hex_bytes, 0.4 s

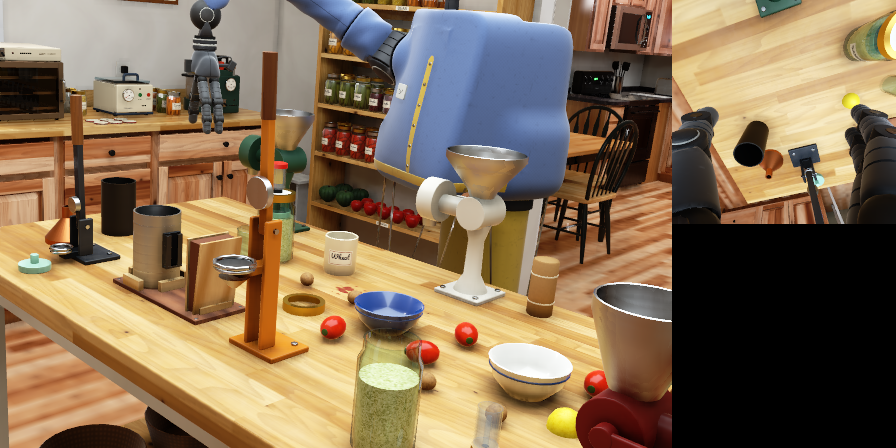R -323 278 2012, 0 100 0, 44 0 -90, 152, tips 0 -89 178, 15 88 179, -15 88 179. Base. Camera 591, 2 25 97, 100 -8 0

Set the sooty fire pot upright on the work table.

5C66E48FB80F80577C0678007F07D08007F77E18007F77E1800800800
